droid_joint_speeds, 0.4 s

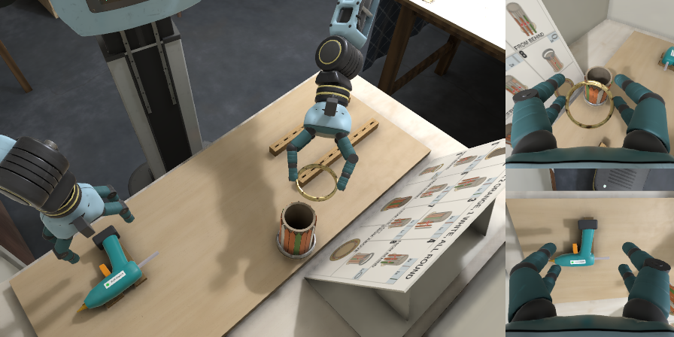R joints 66 46 -63 91 -99 103 117, 487 -228 154, -14 5 -99, -25 97 8, 91, tips 19 -54 131, 19 53 131, -19 53 131, -19 -54 131. L joints 112 54 -141 110 155 10 33, 573 155 164, 67 -55 -50, -63 -77 0, 68, tips 19 42 131, 19 -42 132, -19 -44 131, -19 44 130. Torso joints 756. Base. Camera 893 -107 777, -52 23 -82, 43 90 -3

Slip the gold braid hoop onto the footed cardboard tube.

[0.00, 0.01, 0.00, 0.02, 0.01, 0.01, 0.01, 0.19, 0.000, 0.000, 0.000, 0.000, 0.000, 0.000, 0.000, 0.000, 0.000, 0.000, 0.000, 0.000, -0.13, -0.40, 0.13, -0.32, -0.19, -0.02, 0.39, 0.39, 0.000, 0.000, 0.000, 0.000, 0.000, 0.000, 0.000, 0.003, 0.000, 0.000, -0.005, 0.002, -0.002, 0.000, 0.000, 0.000]
